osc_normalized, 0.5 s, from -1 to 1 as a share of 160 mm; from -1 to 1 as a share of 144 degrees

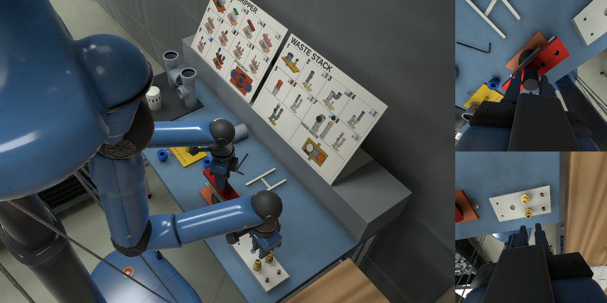R 309 -367 147, 0 0 -100, -17 -98 0, 19. L 408 -108 123, 0 0 -100, -89 -45 0, 39. Base. Camera -120 -689 1204, 44 47 -77, 72 -69 0

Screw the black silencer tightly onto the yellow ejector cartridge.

[0.000, 0.000, 0.000, 0.000, 0.000, 0.000, 0.61, -0.004, -0.003, 0.000, 0.000, 0.000, 0.185, 1.00, 0.000, 0.000, 0.000]
